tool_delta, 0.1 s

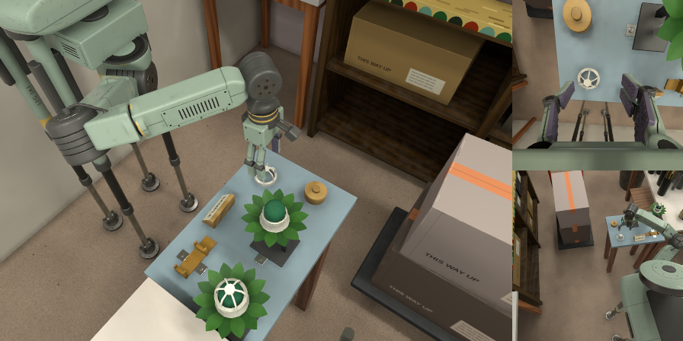R 18 713 553, 6 100 -3, -53 0 -85, 77. Base. Camera 1669, -1 81 59, 100 1 0

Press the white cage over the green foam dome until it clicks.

R485482537499494505500 B500500500
